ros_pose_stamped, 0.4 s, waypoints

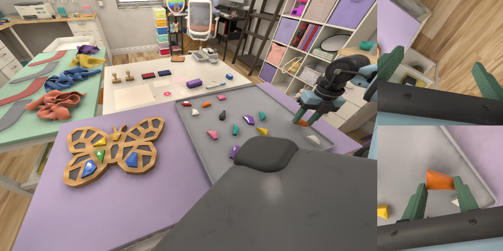R 183 -652 48, 1 1 -100, -79 -62 -1, 43. L 414 335 286, 0 0 -100, 0 100 0, 110. Base. Head -43 46. Camera 198 -55 432, 51 -47 -72, -68 -73 0
right_pose: {position: {x: 0.1835, y: -0.6521, z: 0.0483}, orientation: {x: -0.899, y: 0.438, z: -0.003, w: 0.007}}
right_gripper: {position: 0.0431}
left_pose: {position: {x: 0.4136, y: 0.3353, z: 0.2857}, orientation: {x: 0.000, y: 1.000, z: 0.000, w: 0.000}}
left_gripper: {position: 0.1100}
base: {forward: 0.0000, left: 0.0000, turn_left: 0.000}
head: {pan: -0.749, tilt: 0.800}

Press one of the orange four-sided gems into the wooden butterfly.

right_pose: {position: {x: 0.2254, y: -0.6069, z: 0.0777}, orientation: {x: -0.897, y: 0.442, z: -0.001, w: 0.002}}
right_gripper: {position: 0.0332}
left_pose: {position: {x: 0.4136, y: 0.3356, z: 0.2859}, orientation: {x: 0.000, y: 1.000, z: 0.000, w: 0.000}}
base: {forward: -0.0001, left: -0.0001, turn_left: 0.000}
head: {pan: -0.747, tilt: 0.800}
